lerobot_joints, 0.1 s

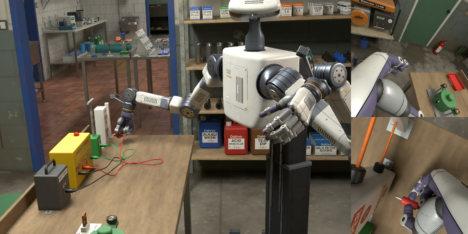R joints 4 45 37 67 46 -88 90, 430 -673 49, 63 48 -61, -32 -56 -77, 0, tips 19 36 105, 18 57 108, 6 45 63, -10 43 56, -22 42 51. L joints -33 48 90 136 79 -87 85, 326 492 426, 73 -44 -52, -46 -88 11, 96, tips 15 12 123, 21 -106 124, 4 -106 125, -13 -107 122, -28 -104 102. Torso joints 788. Base. Camera 949 1422 782, -36 -89 -29, -92 38 -4
{"right_j1.pos": 4.2, "right_j2.pos": 45.2, "right_j3.pos": 36.8, "right_j4.pos": 66.7, "right_j5.pos": 46.4, "right_j6.pos": -87.9, "right_j7.pos": 90.4, "right_grip.pos": 0, "right_thumb_x.pos": 18.5, "right_thumb_y.pos": 35.9, "right_thumb_z.pos": 105.5, "right_index_x.pos": 18.5, "right_index_y.pos": 57.2, "right_index_z.pos": 107.6, "right_middle_x.pos": 6.2, "right_middle_y.pos": 45.3, "right_middle_z.pos": 62.6, "right_ring_x.pos": -10.2, "right_ring_y.pos": 43.3, "right_ring_z.pos": 56.1, "right_little_x.pos": -21.9, "right_little_y.pos": 41.9, "right_little_z.pos": 50.9, "left_j1.pos": -32.7, "left_j2.pos": 47.7, "left_j3.pos": 89.6, "left_j4.pos": 136.2, "left_j5.pos": 79.3, "left_j6.pos": -87.2, "left_j7.pos": 85.0, "left_grip.pos": 100, "left_thumb_x.pos": 15.0, "left_thumb_y.pos": 12.0, "left_thumb_z.pos": 123.1, "left_index_x.pos": 21.1, "left_index_y.pos": -105.6, "left_index_z.pos": 124.2, "left_middle_x.pos": 4.0, "left_middle_y.pos": -106.2, "left_middle_z.pos": 125.3, "left_ring_x.pos": -12.6, "left_ring_y.pos": -106.9, "left_ring_z.pos": 121.5, "left_little_x.pos": -28.2, "left_little_y.pos": -104.4, "left_little_z.pos": 102.2, "t1.pos": 788.0, "forward.pos": 0.0, "left.pos": 0.0, "turn_left.pos": 0.0}

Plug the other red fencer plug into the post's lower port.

{"right_j1.pos": 9.3, "right_j2.pos": 47.4, "right_j3.pos": 32.5, "right_j4.pos": 60.5, "right_j5.pos": 46.3, "right_j6.pos": -88.0, "right_j7.pos": 87.7, "right_grip.pos": 0, "right_thumb_x.pos": 21.5, "right_thumb_y.pos": 62.9, "right_thumb_z.pos": 85.5, "right_index_x.pos": 25.5, "right_index_y.pos": 30.2, "right_index_z.pos": 84.6, "right_middle_x.pos": 6.2, "right_middle_y.pos": 44.5, "right_middle_z.pos": 63.2, "right_ring_x.pos": -10.2, "right_ring_y.pos": 43.7, "right_ring_z.pos": 56.0, "right_little_x.pos": -21.5, "right_little_y.pos": 41.9, "right_little_z.pos": 51.0, "left_j1.pos": -32.7, "left_j2.pos": 47.6, "left_j3.pos": 89.7, "left_j4.pos": 136.2, "left_j5.pos": 79.4, "left_j6.pos": -87.2, "left_j7.pos": 85.0, "left_grip.pos": 100, "left_thumb_x.pos": 15.0, "left_thumb_y.pos": 12.0, "left_thumb_z.pos": 123.1, "left_index_x.pos": 21.1, "left_index_y.pos": -105.6, "left_index_z.pos": 124.2, "left_middle_x.pos": 4.0, "left_middle_y.pos": -106.2, "left_middle_z.pos": 125.3, "left_ring_x.pos": -12.6, "left_ring_y.pos": -106.9, "left_ring_z.pos": 121.5, "left_little_x.pos": -28.2, "left_little_y.pos": -104.4, "left_little_z.pos": 102.2, "t1.pos": 788.0, "forward.pos": 0.0, "left.pos": 0.0, "turn_left.pos": 0.0}
